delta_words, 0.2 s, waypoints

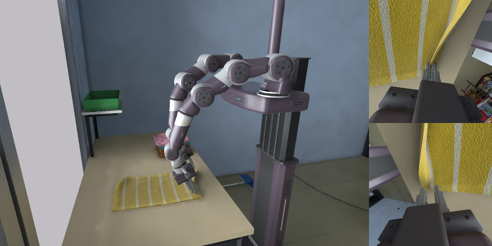R 32 604 1109, 40 91 12, -89 42 -18, 23. L 41 609 904, 43 90 8, 88 -43 19, 3. Base. Camera 639, 0 30 95, 100 0 0

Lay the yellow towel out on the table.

R right 1 up 14 near 2 ccw 1 tipleft 5 open 2 L left 1 down 1 tipaway 0 close 1 B500500500
